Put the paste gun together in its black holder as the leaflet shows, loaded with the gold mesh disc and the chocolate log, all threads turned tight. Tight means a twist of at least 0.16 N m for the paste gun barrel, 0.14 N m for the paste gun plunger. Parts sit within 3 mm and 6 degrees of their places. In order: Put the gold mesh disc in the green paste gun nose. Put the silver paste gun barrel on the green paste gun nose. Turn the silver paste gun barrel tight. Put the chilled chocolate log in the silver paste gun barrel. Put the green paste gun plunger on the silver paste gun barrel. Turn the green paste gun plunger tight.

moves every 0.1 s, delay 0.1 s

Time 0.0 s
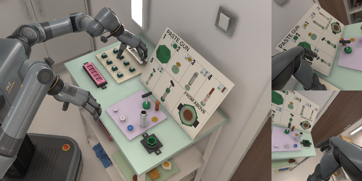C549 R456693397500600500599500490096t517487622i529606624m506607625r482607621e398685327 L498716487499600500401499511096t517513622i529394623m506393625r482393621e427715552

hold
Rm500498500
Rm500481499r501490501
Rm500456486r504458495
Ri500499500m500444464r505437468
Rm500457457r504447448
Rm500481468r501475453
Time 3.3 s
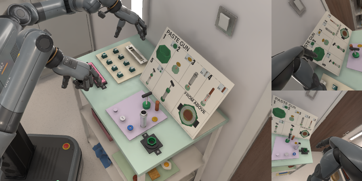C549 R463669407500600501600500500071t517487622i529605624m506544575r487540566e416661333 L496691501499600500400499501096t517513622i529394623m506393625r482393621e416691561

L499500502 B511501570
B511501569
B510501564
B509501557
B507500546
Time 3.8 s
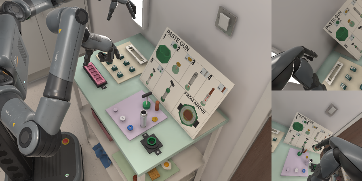C549 R476669438500600500597500525071t517487622i529605624m506544575r487540566e448661354 L484691537499600500403499475096t517513622i529394623m506393625r482393621e391691574

L500499499 B505500533
L500499498 B503500518
L500499497
R500500497 L501499497
hold
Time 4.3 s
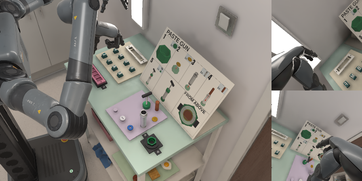C549 R478669449500600500594500533071t517487622i529605624m506544575r487540566e456661360 L477691548499600499406499467096t517513622i529394623m506393625r482393621e385691576

hold
hold
hold
R509508496499504500500t500505502i499490502
R519516492497509500500t500511502i498484500
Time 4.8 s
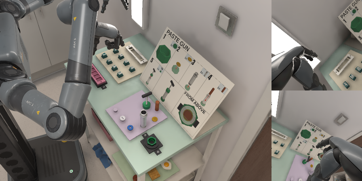C549 R479669448500600500595500532070t517487622i529605624m506544575r487540566e455661359 L478691548499600500405499467096t517513622i529394623m506393625r482393621e385691576

R529526488496513500500t500511501i499485498
R538533485495517500500t500511500i499489492
R544538483494520500500t500509496i499489486
R546540482493521500500t500512489i499489487
R547541481493522499500t500513485i499489492
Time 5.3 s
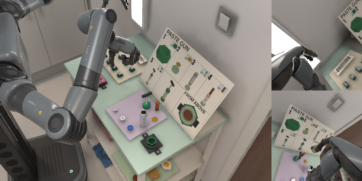C549 R498686440498600491600503502041t517504622i527580614m506544575r487540566e457665361 L478691547499600500405499467096t517513622i529394623m506393625r482393621e385691576

R547542481493522499500t500511487i500497497
R543545483493521499500t500509493i500496499
R538548486494520499500t500504501i499493498m500500499r500500499
R526551490496513499500t500502499i500498500m500500501r500501500
R515551494t501505498i500496499m500500499
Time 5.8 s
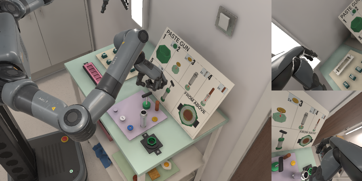C549 R521711431492598481593501463021t517519609i526570608m506544574r487540566e463674369 L478691548499600500406499467096t517513622i529394623m506393625r482393621e385691576

R506541497t500501498i500503501m500500501r500500501
R501527499
R499513501
R499504501
hold
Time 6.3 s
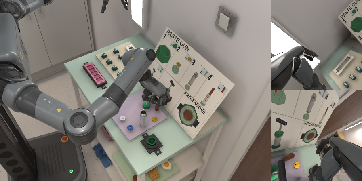C549 R524727430492598481592500462021t517520607i526572609m506544575r487540567e463678369 L478691547499600500406499467096t517513622i529394623m506393625r482393621e385691576

hold
R501508499e499506499
R502518498e499510500
R502525498e499512501
R502529499
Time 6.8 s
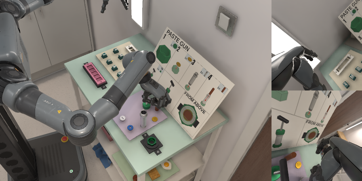C549 R525732429492598481593500462021t517520607i526572609m506544575r487540567e462682369 L478691547499600500406499467096t517513622i529394623m506393625r482393621e385691576

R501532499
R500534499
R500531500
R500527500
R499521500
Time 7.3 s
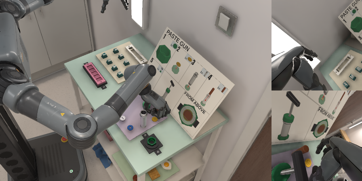C549 R525750429492598481592500462021t517520607i526572609m506544575r487540567e462688370 L478691547499600500406499467096t517513622i529394623m506393625r482393621e385691576

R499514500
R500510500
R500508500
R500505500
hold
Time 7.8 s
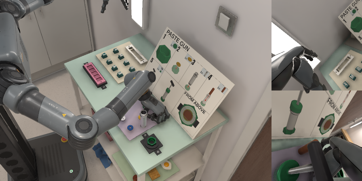C549 R525756429493598481592499462021t517520607i526572608m506544575r487540567e462690371 L478691547500600500405499467096t517513622i529394623m506393625r482393621e385691576

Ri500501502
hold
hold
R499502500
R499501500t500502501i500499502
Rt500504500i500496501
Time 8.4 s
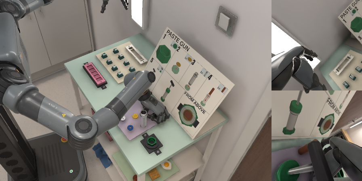C549 R525756429493598481592499462021t517520607i526571608m506544575r487540567e462690371 L478691547499600500405499467096t517513622i529394623m506393625r482393621e385691576

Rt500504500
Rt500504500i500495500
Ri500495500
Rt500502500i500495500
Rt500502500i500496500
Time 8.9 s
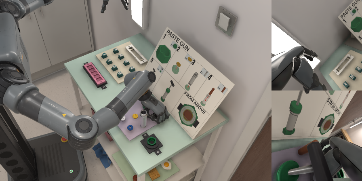C549 R525756429493598481592499462013t517526608i526566608m506544575r487540567e462690371 L478691548499600500406499467096t517513622i529394623m506393625r482393621e385691576

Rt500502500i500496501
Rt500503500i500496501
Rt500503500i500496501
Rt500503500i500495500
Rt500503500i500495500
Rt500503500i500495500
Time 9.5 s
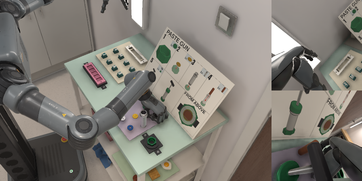C549 R525756429493598481592499462005t518530608i525560609m506544575r487540567e462690371 L478691548499600500406499467096t517513622i529394623m506393625r482393621e385691576

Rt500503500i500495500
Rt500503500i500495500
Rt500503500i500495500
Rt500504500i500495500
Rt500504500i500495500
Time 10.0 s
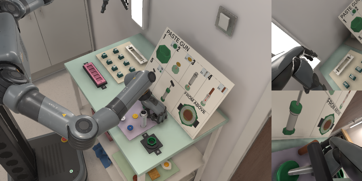C549 R526756429493598481592499462000t518535608i525554609m506544575r487540567e462690371 L478691548499600500406499467096t517513622i529394623m506393625r482393621e385691576

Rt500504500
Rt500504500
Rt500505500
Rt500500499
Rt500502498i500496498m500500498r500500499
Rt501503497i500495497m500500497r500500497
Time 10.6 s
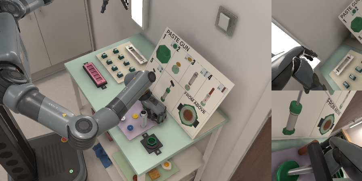C549 R525756429493598481592499462000t517539608i524551609m506544575r487540567e462690371 L478691548499600500406499467096t517513622i529394623m506393625r482393621e385691576

hold
R498500500i500497499m500500497
R499491500t500498500i500503500m500500499
R500480500t500489501i501514501m500500502r500500501
R500467500t500482501i502521501m500500503r500500503
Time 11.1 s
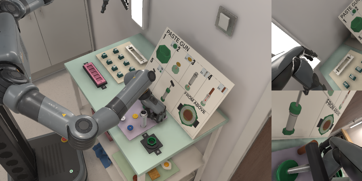C549 R525752429492598481592500462000t517537607i525554608m506544572r487540564e462688370 L478691548499600500406499467096t517513622i529394623m506393625r482393621e385691576

R498459500i502518501m500500503
R495461501500503500500t500490501
R490468502501508499500t500496500
R487476503502521497500e506490508
R484483504503533496500e511485517
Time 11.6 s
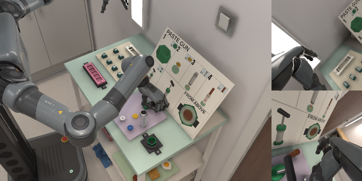C549 R521733429492598484585498448020t517521608i526572609m506544575r487540567e463681370 L478691547499600500406499467096t517513622i529394623m506393625r482393621e385691576

R481487505503539495500e512481520
R479488505503540494500e511477521
R477489505503540494500e509470520 Le500499500
R476490504503541494500e507466520
R476491504503540495500e504469517
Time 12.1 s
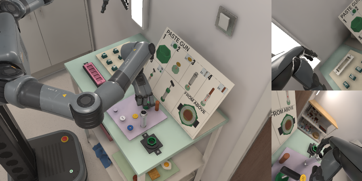C549 R509727433496600496526497403021t517521608i526572609m506544575r487540567e468666380 L478691548499600500406499467096t517513622i529394623m506393625r482393621e385691576

R478493504503537496500e502477513
R485501503502526497500e501490507
R492508501501513499500e501500503
R497508500500505500500e501502502
hold
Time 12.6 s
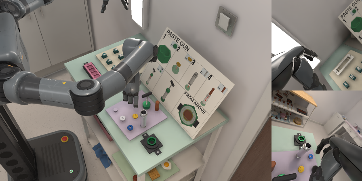C549 R502728434500600500486500401021t517521608i526572609m506544575r487540567e469661384 L478691547499600500406499467096t517513622i529394623m506393625r482393621e385691576

hold
hold
R499508500e500497502
R498518499e501497505
R499524499e501497505
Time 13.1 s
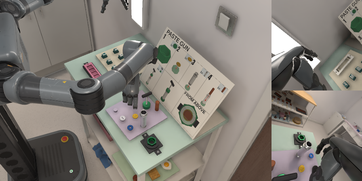C549 R502732434500600500486500401021t517521608i526572609m506544575r487540567e469660385 L478691547499600500406499467096t517513622i529394623m506393625r482393621e385691576

R499528500e502502506
R499532500e503510506
R499534500e503514505
R500531500501499500500
R499527499
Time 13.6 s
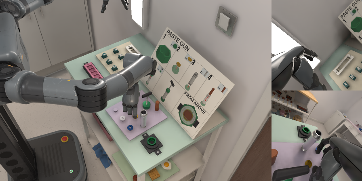C549 R502749434500600500486500401021t517521608i526572609m506544575r487540567e471666389 L478691548499600500406499467096t517513622i529394623m506393625r482393621e385691576

R499519500500500500500
R500513500
R500510500
R500508500
R500505500
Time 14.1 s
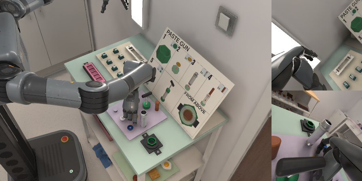C549 R501756434500600500486500401021t517521607i526572609m506544575r487540567e471670390 L478691548499600500406499467096t517513622i529394623m506393625r482393621e385691576

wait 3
R500502500
R500501500t500503500i500498500
Rt500505500i500495500
hold
Ri500495500
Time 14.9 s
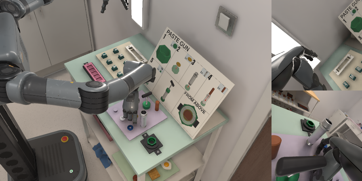C549 R502756434500600500486500401016t517524607i526569609m506544575r487540567e471670390 L478691548499600500406499467096t517513622i529394623m506393625r482393621e385691576

Ri499496500
Ri500496500
Rt500502500i500496500
Rt500503500i500496500
Rt500504500i500496500
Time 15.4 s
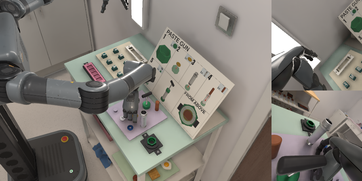C549 R502756434500600500486500401011t517526607i525563609m506544575r487540567e471670390 L478691548499600500406499467096t517513622i529394623m506393625r482393621e385691576

Rt500499500i500500501
Rt500502499i500498499m500500499r500500499
Rt501503499i500497498m500500497r500500497
hold
Rt501503499m500500497r500500497
Rt500503499i500496499m500500497r500500497
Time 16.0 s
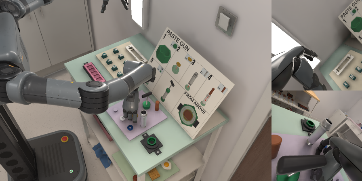C549 R501756434500600500486500401010t518527607i525563608m506544572r487540564e471670390 L478691548499600500406499467096t517513622i529394623m506393625r482393621e385691576

Rm500500497r500500497
hold
R500500499m500500497r500500497
R500497499
R500491499
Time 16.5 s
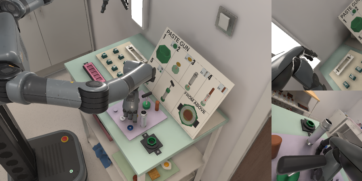C549 R501756434500600500486500401010t517527608i525563609m506544568r487540560e471669390 L478691548499600500406499467096t517513622i529394623m506393625r482393621e385691576

R500480499t501501499i500497498m500501498r500501499
R500470500i500497499m500501500r500501500
R500458500m500500501r500501501
R501451499e494472492
R503452494r500500502e492466494
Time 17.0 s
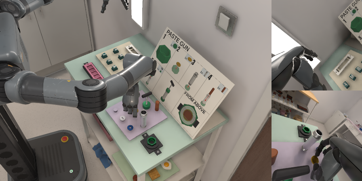C549 R502740434500600500486500401010t517527607i525563609m506544567r487541559e469659386 L478691548499600500405499467096t517513622i529394623m506393625r482393621e385691576

R506461489500503500500e491468495
R509473485500515501500i500497498m500500501e494478499
R511485482500529501500e498491501
R514494478499537500500e501504499
R516500475499540500500i500497499e502511496
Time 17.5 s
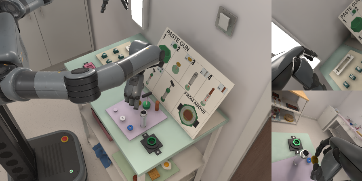C549 R506724426500600501457501410010t517527607i525563609m506544568r487541561e467651385 L478691548500600500406499467096t517513622i529394623m506393625r482393621e385691576

R516504472500541500500
R517507471500541500500m500500499r500500499
R516510472500541500500t500502499i500496498
R515513474500540499500m500500498r500501498
R513517478500536499500m500500498r500501498
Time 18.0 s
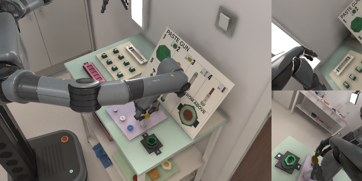C549 R515728411499600500406499467010t517527607i525563609m506544568r487541560e467660380 L478691547500600500406499467096t517513622i529394623m506393625r482393621e385691576

R511521481500530500500
R508530486500516500500
R505537490
R502532495500500499500
R501523499
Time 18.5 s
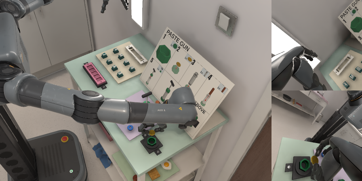C549 R520743403499600501400499503009t517527608i525563609m506544566r487542559e469672381 L478691547499600500406499467096t517513622i529394623m506393625r482393621e385691576

R500512500
Rt501500500i500497499
Rm500500501r500499501
Rm500500502r500499502
R500500500500500501500t500501499
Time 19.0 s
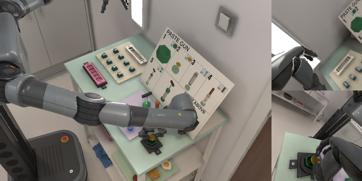C549 R521748403500600501400500503010t518527608i525563609m506544566r487542559e469673381 L478691548499600500406499467096t517513622i529394623m506393625r482393621e385691576

R499504498503500504500
R499507496506500506500
R500508497
R500508499501500501500
hold
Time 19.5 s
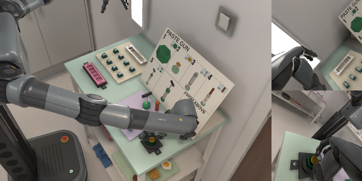C549 R520751402494600506400494502010t517527608i525563609m506544568r487541560e469679384 L478691547499600500406499467096t517513622i529394623m506393625r482393621e385691576

hold
hold
hold
Ri500498499m500500501
Rt500501500i500499500m500500501
Rt500499500i500501500m500500499
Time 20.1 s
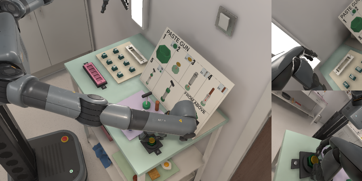C549 R520751402494600506400494502010t517527608i525563609m506544568r487541560e469679384 L478691548499600500406499467096t517513622i529394623m506393625r482393621e385691576

Rt500498500i500502500m500500499
Rt500497500i500503500
Rt500494500i501507500m500500503r500500502
Ri501508500m500500505r500499504
Rm500500505r500499505
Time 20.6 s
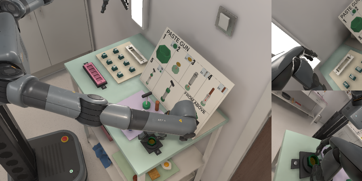C549 R520751402494600506400494502019t517521608i526569609m506544570r487541562e469679384 L478691548499600500406499467096t517513622i529394623m506393625r482393621e385691576

Rm500500504
Rr500500502
R500499500m500500502r500500501
R500493500r500500501
R500487500500497500500
R500488500500484499500
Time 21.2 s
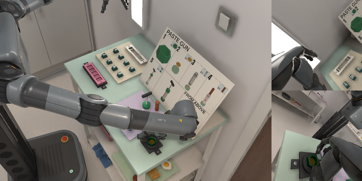C549 R520749402494600506400494502021t517520608i526572609m506544575r487540566e469677384 L478691548499600500406499467096t517513622i529394623m506393625r482393621e385691576

R500491500500469499500
R499492501500462499500
R500492501500459498500e499473500
R500493500500459497500e498472497
R499493500500459498500e495474493
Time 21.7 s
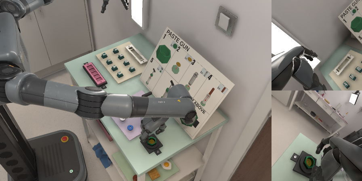C549 R520744402495600503418497442021t517520608i526572609m506544575r487540567e469665384 L478691548499600500406499467096t517513622i529394623m506393625r482393621e385691576

R500492500500459498500e493474491
R500492500500459498500
R500493501500459498500
R499493501499462498500
R499495501500477498500
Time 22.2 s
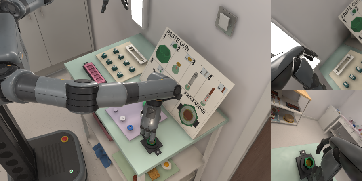C549 R520741402499600500484500401021t517520608i526572609m506544575r487540567e464652377 L478691548499600500406499467096t517513622i529394623m506393625r482393621e385691576

R500499500500493499500
hold
hold
hold
R499499500t500498503i500503505m500500504
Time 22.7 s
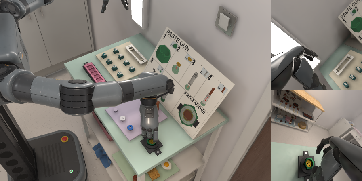C549 R520740402500600499497499400021t517520608i526572609m506544575r487540567e463651376 L478691548499600500406499467096t517513622i529394623m506393625r482393621e385691576

Rt500490511i501514513m500505522
Rt500477515i502526515m500529543
Rt500472511i502528508m500552543
Rt500477504m500553527
Ri501508498m500538507
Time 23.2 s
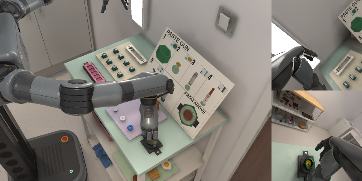C549 R520740402500600499497499400079t517495623i529602624m506579622r487540567e463651376 L478691548499600500406499467096t517513622i529394623m506393625r482393621e385691576

Rt500495499m500518500
Ri500501500
Rm500503500
R500498500t500503501i499492502m500497500
R500491501t500508502i499488502m500491500
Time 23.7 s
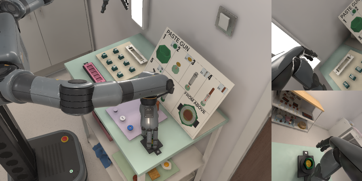C549 R520740402500600499497499400096t517487622i529606623m506607625r487540567e463651376 L478691548499600500406499467096t517513622i529394623m506393625r482393621e385691576

R499482502500499500500t500513502i499489501m500488500
R498474505500495500500t500511501i499489500m500488500
R496470511500489500500t500511500i499490500m500488500
R494472518500477501500t500509500i499490500m500488500
R492476523500466501500t500510500i499490500m500488500
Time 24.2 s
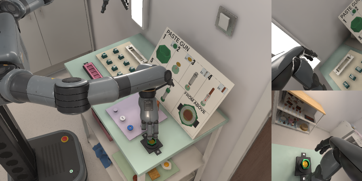C549 R519728406500600500510500401069t517503624i527587625m506589625r487540567e459645372 L478691547499600500406499467096t517513622i529394623m506393625r482393621e385691576

R490479526501462500500t500511500i499490500m500489500e484484486
R490482527501463500500t500510500i500496500m500495500
R491490524500467501500t500498500m500499500
R493499519500473501500t500506499i500494499m500495499r500500499
R496509512500484500500t500500499i500498500m500498500r500500501
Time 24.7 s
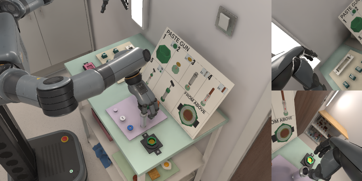C549 R514719419500600500570500429049t517513624i526578625m506579625r487540567e453640366 L477691548499600500406499467096t517513622i529394623m506393625r482393621e385691576

R498515504t500504500m500498500r500500501
R499511501t500508499i500497499m500496499r500500499
Rt500502500i500500499m500501500r500500499
Ri500501500m500501500r500500499
Rr500500501
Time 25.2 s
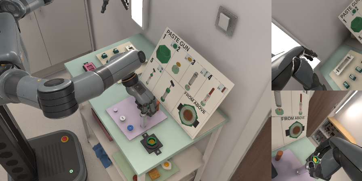C549 R513723422500600500576500435038t517520623i526574624m506575624r487540566e453641366 L478691548499600500406499467096t517513622i529394623m506393625r482393621e385691576

R500501499
R500508499
R499516500
R499522500501500500500
R499524500
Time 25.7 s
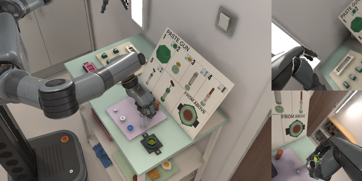C549 R513728421500600500576500435042t517518623i526576625m506576624r487540567e455643367 L478691548499600500406499467096t517513622i529394623m506393625r482393621e385691576

R499522500
R500517500
R500509500e503500505
hold
hold
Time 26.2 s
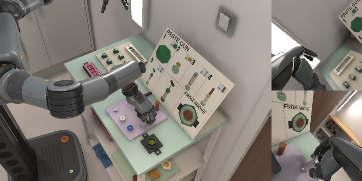C549 R513737421500600501576501435042t517518623i526576625m506576624r487540567e457644369 L478691548499600500406499467096t517513622i529394623m506393625r482393621e385691576

Rt500503500i500497500m500498500
Rt500505500i499495500m500496500
Ri499495500m500496500
Rt500504500i499494500m500496500
Rt500504500i499494500m500496500
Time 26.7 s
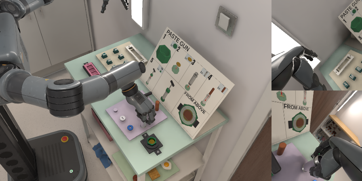C549 R513737421500600501576501435032t517523623i526571625m506572624r487540567e457644369 L478691548499600500406499467096t517513622i529394623m506393625r482393621e385691576

Ri499494499m500496500
Rt500503500i499494499m500496500
Rt500504500i500495500m500496500
Rt500501500m500496500
Rt500499500i500502500m500496500
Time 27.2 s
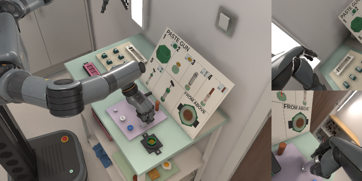C549 R513737421500600501576501435023t517526624i525564625m506566624r487540567e457644369 L478691548499600500406499467096t517513622i529394623m506393625r482393621e385691576

Rm500496501
Rm500496501
Rm500495500
Rt500506499i500498500m500498499
Rt501512498i500495499m500497498r500500497
